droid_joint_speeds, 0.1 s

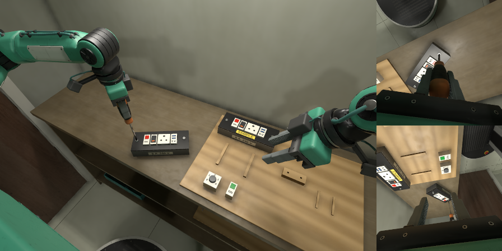R joints 119 74 -109 109 -51 77 123, 507 -322 244, 0 56 -83, -100 1 1, 46. L joints 97 37 -83 117 100 -97 -134, 481 114 202, 0 0 -100, 57 82 0, 29. Torso joints 579. Base. Camera 195 -291 635, 56 34 -76, 48 -88 -4

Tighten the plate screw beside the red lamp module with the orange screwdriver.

[0.00, 0.00, 0.00, 0.00, 0.00, 0.00, 0.00, 0.58, 0.02, 0.00, 0.02, 0.00, 0.03, -0.01, 0.15, 0.83, 0.000, 0.000, 0.000, 0.00]
